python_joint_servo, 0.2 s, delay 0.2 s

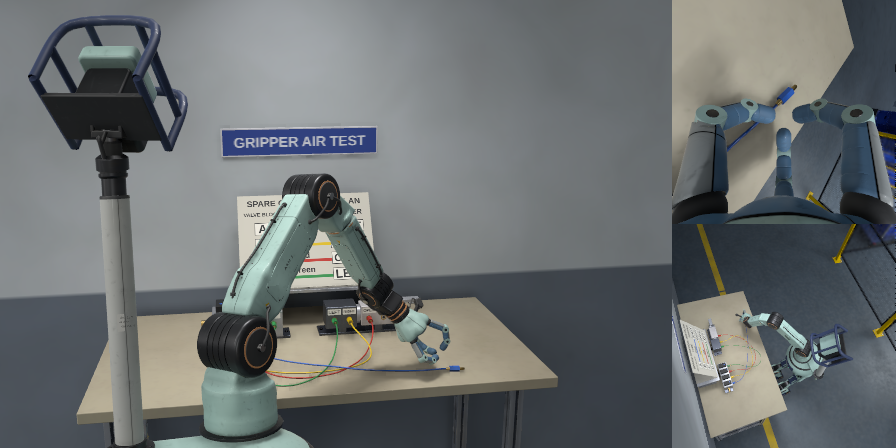R joints 49 36 106 98 -26 8, 262 -541 48, -12 -67 -73, -92 -21 34, 23, tips 0 -19 133, 17 9 133, -17 9 133. Torso joints 233. Base. Camera -1301 69 804, 95 -20 -24, -21 -98 0
arm.servo_j([0.853, 0.629, 1.848, 1.702, -0.456, 0.147])
arm.gripper.move(0.023)
arm.move_thumb(0.000, -0.019, 0.133)
arm.move_index(0.017, 0.009, 0.133)
arm.move_middle(-0.017, 0.009, 0.133)
torso.move(0.233)
base.move(0.000, 0.000, 0.000)

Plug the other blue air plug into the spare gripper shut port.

arm.servo_j([0.854, 0.640, 1.839, 1.696, -0.457, 0.157])
arm.move_thumb(0.000, -0.020, 0.133)
arm.move_index(0.017, 0.009, 0.132)
